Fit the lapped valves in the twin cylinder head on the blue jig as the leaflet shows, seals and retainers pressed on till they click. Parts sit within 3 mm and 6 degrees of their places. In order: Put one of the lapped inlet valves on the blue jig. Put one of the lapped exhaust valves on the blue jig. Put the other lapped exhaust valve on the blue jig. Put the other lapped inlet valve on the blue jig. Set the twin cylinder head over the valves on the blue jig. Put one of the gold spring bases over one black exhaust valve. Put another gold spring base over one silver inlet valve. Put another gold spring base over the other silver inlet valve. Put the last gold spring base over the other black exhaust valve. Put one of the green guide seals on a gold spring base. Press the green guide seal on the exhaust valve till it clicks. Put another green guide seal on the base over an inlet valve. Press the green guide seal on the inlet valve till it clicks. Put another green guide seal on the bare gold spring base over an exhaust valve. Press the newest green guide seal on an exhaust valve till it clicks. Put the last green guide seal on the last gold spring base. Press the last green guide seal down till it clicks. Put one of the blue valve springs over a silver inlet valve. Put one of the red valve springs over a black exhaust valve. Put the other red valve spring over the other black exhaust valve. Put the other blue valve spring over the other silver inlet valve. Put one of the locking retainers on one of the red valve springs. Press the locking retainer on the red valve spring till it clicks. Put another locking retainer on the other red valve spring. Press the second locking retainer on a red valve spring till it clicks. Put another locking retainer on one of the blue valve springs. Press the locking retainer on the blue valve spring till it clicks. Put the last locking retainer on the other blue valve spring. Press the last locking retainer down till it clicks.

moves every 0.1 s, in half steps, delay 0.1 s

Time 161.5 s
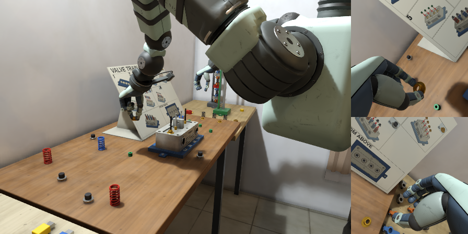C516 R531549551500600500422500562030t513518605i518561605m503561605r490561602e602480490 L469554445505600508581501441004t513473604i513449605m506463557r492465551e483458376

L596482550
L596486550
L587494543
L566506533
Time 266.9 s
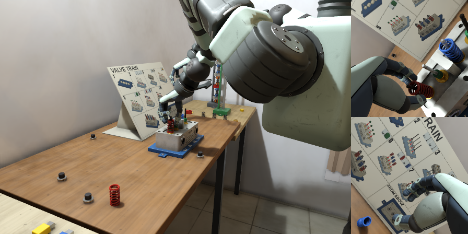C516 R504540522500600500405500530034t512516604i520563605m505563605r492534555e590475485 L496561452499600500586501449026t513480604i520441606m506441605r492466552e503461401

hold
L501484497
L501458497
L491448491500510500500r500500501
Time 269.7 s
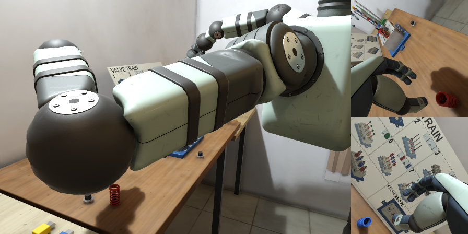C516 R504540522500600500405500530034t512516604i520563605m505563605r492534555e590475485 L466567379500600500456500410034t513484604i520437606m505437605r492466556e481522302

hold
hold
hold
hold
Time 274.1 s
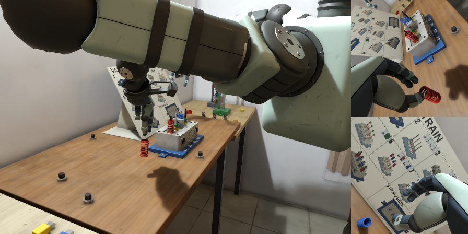C516 R504540522500600500405500530034t512516604i520563605m505563605r492534555e590475484 L482553414499600499504499400014t513474603i519449605m505445605r492465551e468482329

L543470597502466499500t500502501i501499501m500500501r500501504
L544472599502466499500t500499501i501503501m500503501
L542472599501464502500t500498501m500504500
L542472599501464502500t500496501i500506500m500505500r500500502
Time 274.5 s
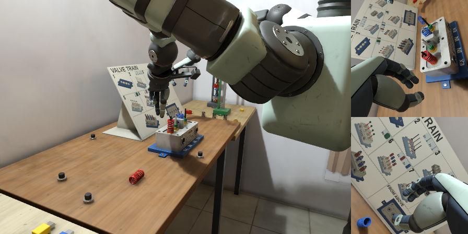C516 R504540522500600500405500530034t512516604i520563605m505563605r492534555e590475484 L491546435500600500528500404013t513474604i520449606m505447606r492467554e474464360

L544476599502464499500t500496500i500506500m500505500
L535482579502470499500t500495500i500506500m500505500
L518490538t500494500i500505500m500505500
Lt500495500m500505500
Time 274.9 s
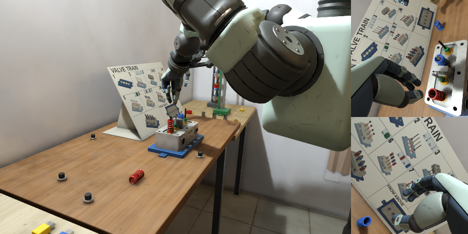C516 R505540522500600500405500530034t512516604i520563605m505563605r492534555e590475484 L499542454499600500549500413002t513469605i521456606m505453605r492466556e486458380

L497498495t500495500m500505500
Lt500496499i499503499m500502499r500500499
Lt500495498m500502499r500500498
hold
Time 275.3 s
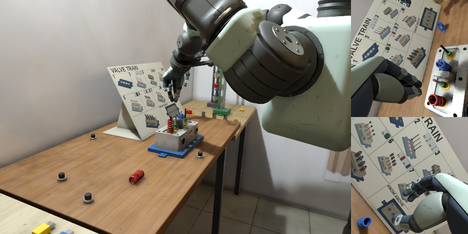C516 R504540522500600500405500530034t512516604i520563605m505563605r492534555e590475484 L499542454500600500550501413000t513466605i520458606m505457606r492466556e486458380

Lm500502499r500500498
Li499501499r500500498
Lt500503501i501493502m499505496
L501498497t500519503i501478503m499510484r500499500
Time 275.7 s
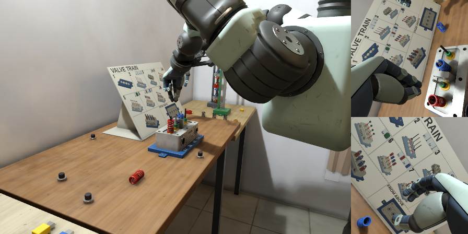C516 R504540522500600500405500530034t512516604i520563605m505563605r492534555e590475485 L499542454499600500549501413000t512465604i520458605m505457605r492466553e486458380

Lt499530502i498463501m499510469r500500502
Lt499537499i495462497m500503463r500500503
Lt501530497i493472496m501498475
Lt501519497i494483496
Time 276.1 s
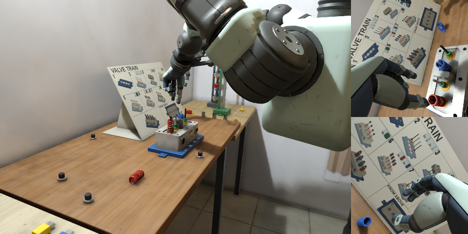C516 R504540522500600500405500530034t512516604i520563605m505563605r492534555e590475485 L499542454499600500549501413029t512490607i519429608m504468575r492466554e486458380

Lt501510498i496491497m501498497
Lm500498498
hold
L501500497t500496501i500501501
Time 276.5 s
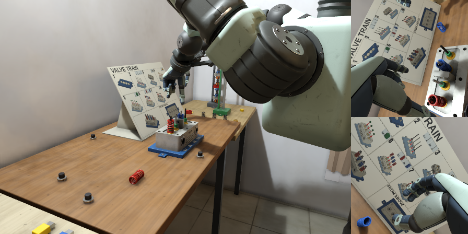C516 R504540522500600500405500530034t512516604i520563605m505563605r492534555e590475485 L499542454499600500549501413059t513510604i513411604m505464563r492466555e486458380

L494508483497494504500t500492501i500505501
L487518462495486509500t500489501i500508501
L478530444492480515500t500489500i500510501
L472538431488476517500t500489500i500510501
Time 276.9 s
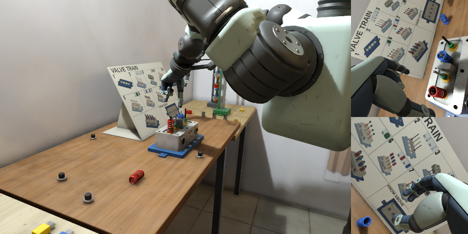C516 R504540522500600500405500530034t512516604i520563605m505563605r492534555e590475485 L496546447494600497557501418045t513499605i513420605m505463563r492466555e488457381

L470544426486474518500t500489500i500511500
L470544426484472518500t500494500i500511500
L471546428483472517500t500495500i500509500
L471546429483472515500t500497500i500503500e529514548
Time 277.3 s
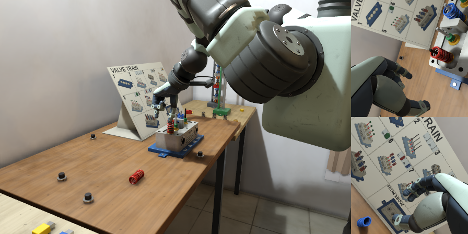C516 R504540522500600500405500530034t512516604i520563605m505563605r492534555e590475484 L490554434484598485570501429030t513490605i513431605m505463563r492466555e492457386

R501498497 L471548429483474515500i500503500e531518552
L471548429483474515500t500501500e532526554
L470552432482472513500t500498499i500506499m500500498r500500499e533532555
L472554436481472511500t500499500i500501500m500500499r500500501
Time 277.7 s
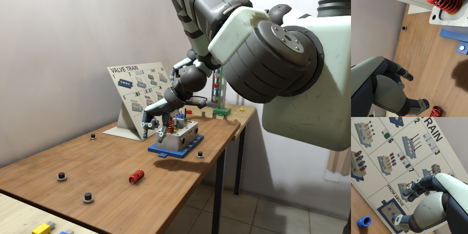C516 R504540522500600500405500530034t512516604i520563605m505563605r492534555e590475484 L483565418479593470583501444027t513488605i513435606m505463563r492466555e498460397

L477548447483476510500i500499500r500500501
L483542459486482509500m500500501r500500501
L491528476491488504500
hold
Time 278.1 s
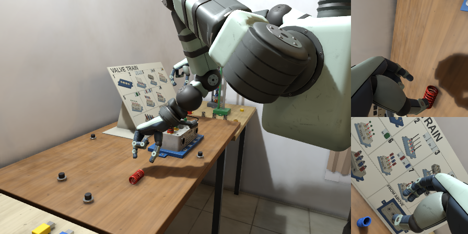C516 R504540522500600500405500530034t512516604i520563605m505563605r492534555e590475484 L479575408479587456591501458025t513487605i513435605m505463562r492466556e501470406

hold
hold
L498512490
L492526482
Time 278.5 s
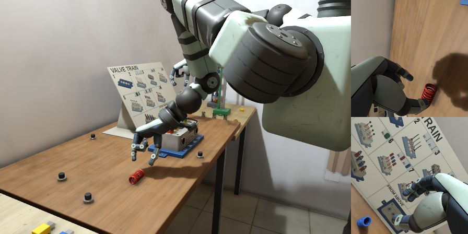C516 R504540522500600500405500530034t512516604i520563605m505563605r492534555e590475484 L478575408479587455591500459025t513487605i513435605m505463562r492466556e501472407

L491530480
L494526483
L495522485
L496520486
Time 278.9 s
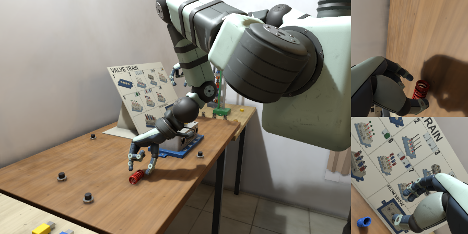C516 R504540522500600500405500530034t512516604i520563605m505563605r492534555e590475484 L477581404479587455591500459025t513487605i513435605m505463562r492466556e499477409

L498512490
L500504496
hold
Lt500498500i500502500
Lt500494500i500505500
hold
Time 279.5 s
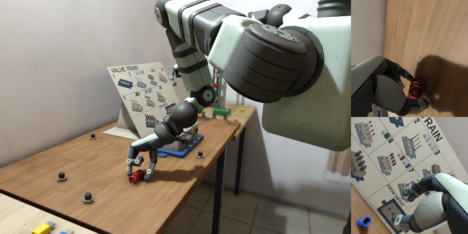C516 R504540522500600500405500530034t512516604i520563605m505563605r492534555e590475484 L476584403479587455591500459025t513487605i513435605m505463562r492466556e498480410

Lt500495500i500505500
Lt500495500i500505500
Lt500495500i500505500
Li500505500
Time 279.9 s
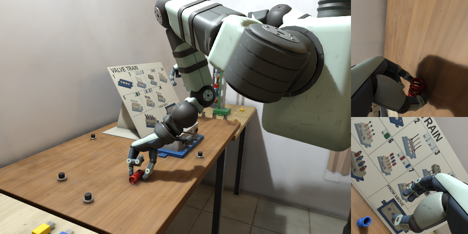C516 R504540522500600500405500530034t512516604i520563605m505563605r492534555e590475484 L476584403479587455591500459016t513481605i513441605m505463562r492466556e498480410

Lt500495500i500505500
Lt499495500i500505500
Lt500498499i500502499
Lt500498499i500503499m500500499r500500498
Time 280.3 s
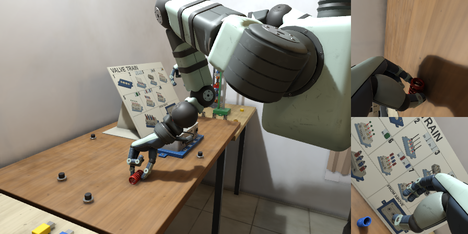C516 R504540522500600500405500530034t512516604i520563605m505563605r492534555e590475484 L476584403479587455591500459010t513477605i513445606m505463562r492466556e498479410

Lm500500498
Lt500497499m500500497r500500498
Lr500500498
hold
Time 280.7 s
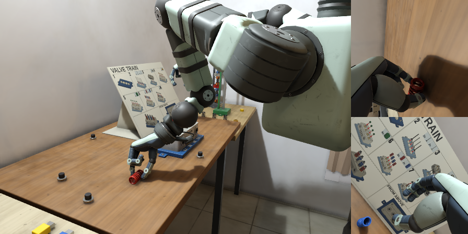C516 R504540522500600500405500530034t512516604i520563605m505563605r492534555e590475484 L476584403479587455591500459010t513477605i513445605m505463560r492466554e498479410

hold
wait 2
L499500498
hold
hold
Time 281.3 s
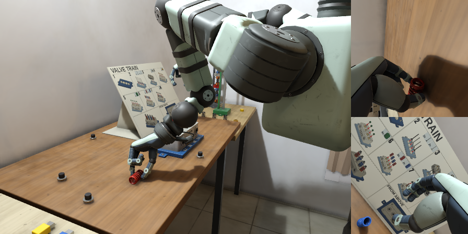C516 R504540522500600500405500530034t512516604i520563605m505563605r492534555e590475484 L476584403479587455591500459010t513477604i513445605m505463559r492466553e498480410

hold
L501492497
L501486497
L501482497
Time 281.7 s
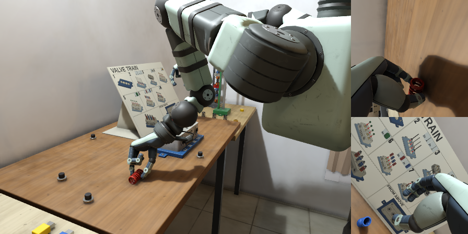C516 R504540522500600500405500530034t512516604i520563605m505563605r492534555e590475484 L476583403479587455591500459010t513477604i513445605m505463559r492466553e498479410

L501484497
L501490497
hold
hold
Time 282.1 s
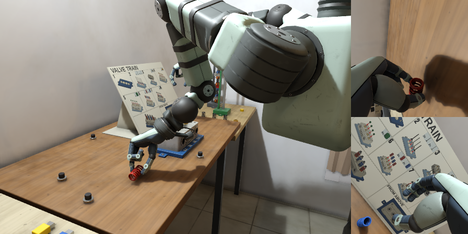C516 R504540522500600500405500530034t512516604i520563605m505563605r492534555e590475484 L476580403479587455591500459010t513477604i513445605m505463559r492466553e498476408

L484494499513500494500
L469490499525500488500
L462490498533500487500
L463490497535500486500
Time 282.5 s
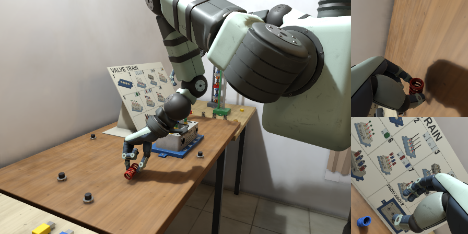C516 R504540522500600500405500530034t512516604i520563605m505563605r492534555e590475484 L471579403485594468591500459010t513477604i513445605m505463559r492466553e489471399

L465490501536500483500
L470490501536502483500
L472490502537502485500
L475490503537500485500
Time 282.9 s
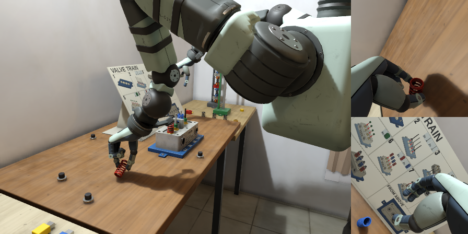C516 R504540522500600500405500530034t512516604i520563605m505563605r492534555e590475484 L464578404495599491591500458010t513477604i513445605m505463559r492466553e478468380

L479490503536500483500e451530344
L484490503536500483500e465544344
L491490504536500483500e480556355
L498490505537502485500
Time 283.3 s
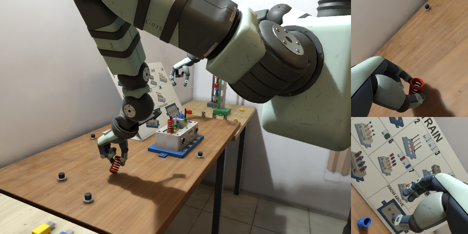C516 R504540522500600500405500530034t512516604i520563605m505563605r492534555e590475485 L460576406507598517591500459010t513477604i513445605m505463559r492466553e468473348

L508490507537502485500
L515490508537502485500
L527492510534500484500
L534492511534500484500
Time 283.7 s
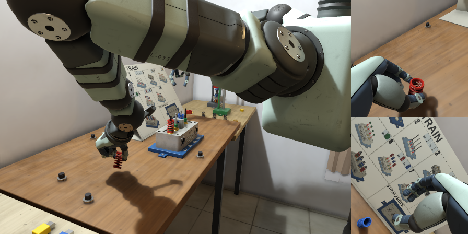C516 R504540522500600500405500530034t512516604i520563605m505563605r492534555e590475484 L462574408519589542591500459010t513477604i513445605m505463559r492466553e468488322

L536494512534500484500e518564449
L536498512535500486500e513552467
L534502506535500486500e520568462
L529508504537500485500e543602447
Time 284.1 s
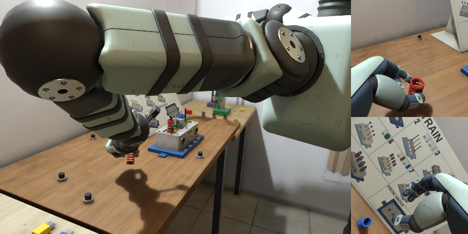C516 R504540522500600500405500530034t512516604i520563605m505563605r492534555e590475485 L470574412529571565591500459010t513477604i513445605m505463559r492466553e474506308

L521514503537500485500e557616447
L515520499531500486500e557604462
L509514500518500492500e535560481
L505504502507500497500
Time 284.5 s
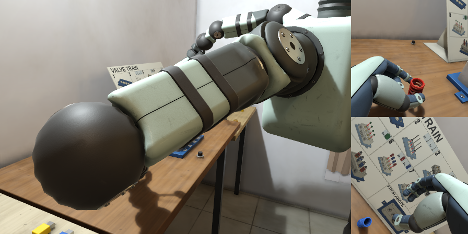C516 R504540521500600500405500530034t512516604i520563605m505563605r492534555e590475484 L474577413535553578591500459010t513477604i513445605m505463559r492466553e482523301

hold
hold
hold
hold
L504496498
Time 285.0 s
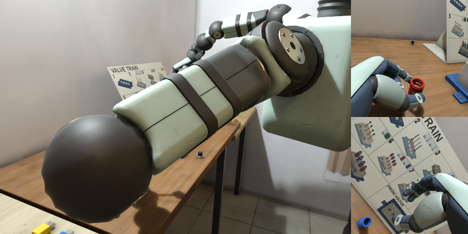C516 R504540522500600500405500530034t512516604i520563605m505563605r492534555e590475484 L474577413535551578591500459010t513477604i513445605m505463559r492466553e484526300

hold
L504496498
hold
L504498498
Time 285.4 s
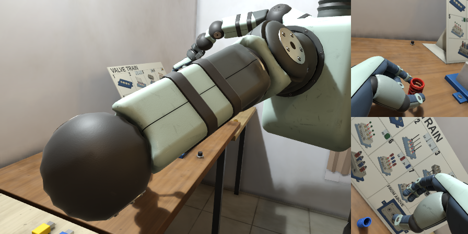C516 R504540522500600500405500530034t512516604i520563605m505563605r492534555e590475484 L474577413535551578591500459010t513477604i513445605m505463559r492466553e484525300

hold
L502502499t501498500
L502510499
L502514499501500502500
L504512498t500498500i500502500
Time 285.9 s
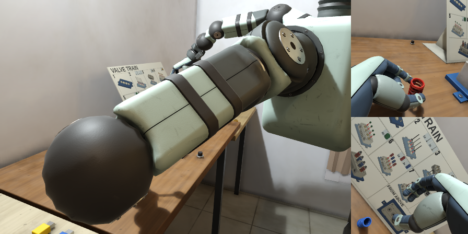C516 R504540522500600500405500530034t512516604i520563605m505563605r492534555e590475484 L474578413535551578591500459010t513477605i513445605m505463559r492466553e485527300

L504510498
L502508499m500500501r500500501
L502506499t500499500i500501500
Lt501500500i500500499m500499500r500500499
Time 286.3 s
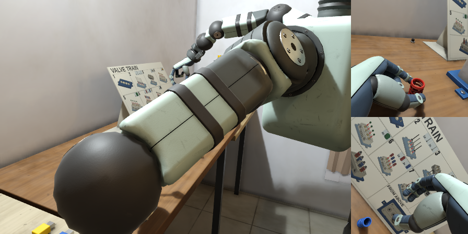C516 R504540522500600500405500530034t512516604i520563605m505563605r492534555e590475484 L474580413535551578591500459011t513478605i513445606m505463559r492466553e486530300

Lt500501500i500499500m500500499r500500499
hold
Lt500501500i500499500
Lt500502500i500498500
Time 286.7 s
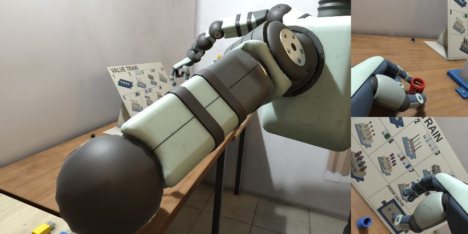C516 R504540522500600500405500530034t512516604i520563605m505563605r492534555e590475484 L474581413535551578591500459012t513479605i513444606m505463559r492466552e487530300

Lt500505500i500494500
Lt500508500i500492500m500500502r500500502
Li500493500
Lr500500502
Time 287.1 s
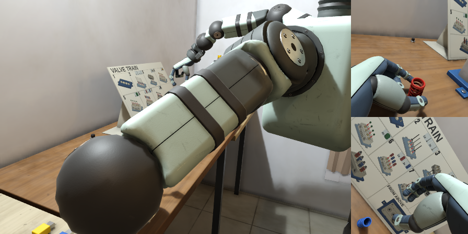C516 R504540522500600500405500530034t512516604i520563605m505563605r492534555e590475484 L474581413535551578591500459021t513484605i513438606m505463560r492466553e487530300

Lm500500502r500500502
hold
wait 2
L499494494
L495484485
